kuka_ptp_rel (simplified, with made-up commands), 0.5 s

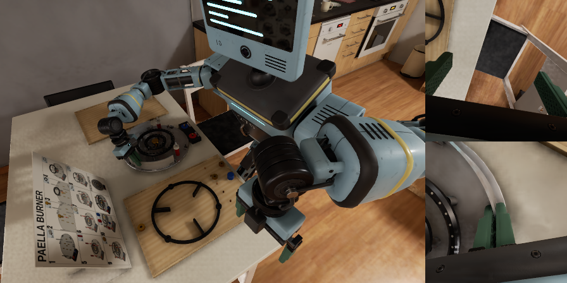R joints 105 52 -82 85 102 -85 87, 524 -288 52, -20 31 -93, 83 56 0, 3. L joints 7 134 37 99 130 -88 32, 465 336 354, 0 0 -100, 0 100 0, 110. Torso joints 356. Base. Camera 666 440 815, -44 -57 -70, -79 62 -1

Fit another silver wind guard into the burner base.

R: PTP_REL {A1 0.06, A2 0.05, A3 -0.04, A4 0.28, A5 -0.23, A6 0.07, A7 0.27}
R: GRIP(17.9)
L: PTP_REL {A1 0.07, A2 -0.06, A3 -0.02, A4 0.06, A5 -0.02, A6 -0.02, A7 0.01}
